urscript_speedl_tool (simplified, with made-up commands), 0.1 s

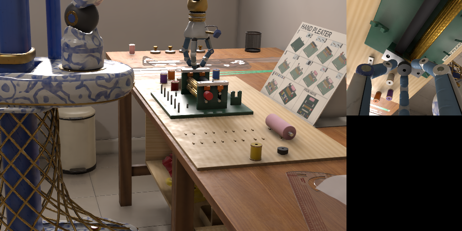R 86 408 1986, 0 100 0, -95 0 -30, 32, tips 0 -24 146, 21 12 146, -21 12 146. Base. Camera 1338, 1 29 96, 100 -2 0

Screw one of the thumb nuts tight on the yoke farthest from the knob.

speedl(in_tool([0.007, -0.002, 0.001, 0.00, 0.00, -0.24]), a=5)
rq_move(197)
set_thumb([0.000, 0.000, 0.000])
set_index([0.000, 0.000, 0.000])
set_middle([0.000, 0.000, 0.000])
set_base([0.000, 0.000, 0.00])
